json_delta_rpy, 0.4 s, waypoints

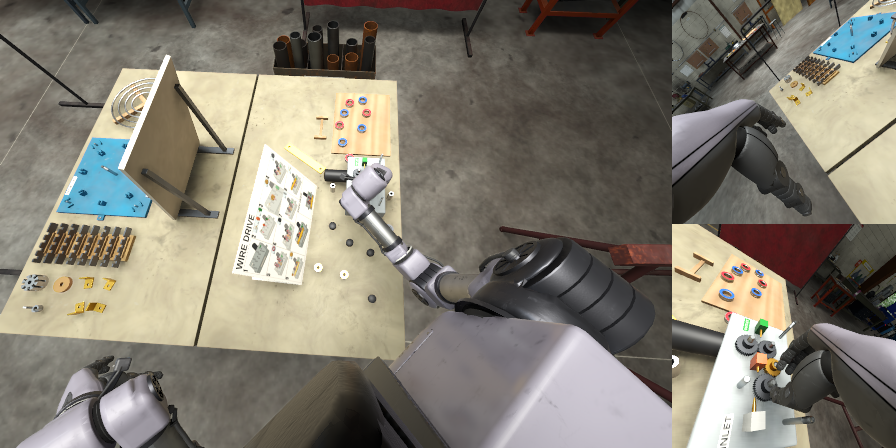R 409 -387 117, 0 0 -100, 35 -94 0, 26, tips 15 27 124, 22 67 125, 5 69 125, -12 41 58, -28 40 53. L 380 394 288, 0 0 -100, -78 -63 0, 96, tips 15 12 123, 26 -105 124, 5 -106 125, -16 -106 122, -40 -102 103. Base. Camera 199 -34 842, 24 -21 -95, -66 -75 0

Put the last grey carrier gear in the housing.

{"right": {"position": {"x": -68.7, "y": 11.9, "z": 44.1}, "rotation": {"roll": -0.1, "pitch": -0.1, "yaw": -0.1}, "grip": 0.26, "thumb": {"thumb_x": 0.0, "thumb_y": -0.2, "thumb_z": 0.0}, "index": {"index_x": -0.1, "index_y": 0.6, "index_z": 0.0}, "middle": {"middle_x": 0.0, "middle_y": -1.9, "middle_z": 0.1}, "ring": {"ring_x": 0.1, "ring_y": -0.8, "ring_z": 7.1}, "little": {"little_x": 0.0, "little_y": -1.0, "little_z": 5.0}}, "left": {"position": {"x": 0.0, "y": -0.1, "z": -0.3}, "rotation": {"roll": -0.1, "pitch": 0.1, "yaw": -0.1}}, "base": {"forward": 0.4, "left": -0.4, "turn_left": 0.0}}
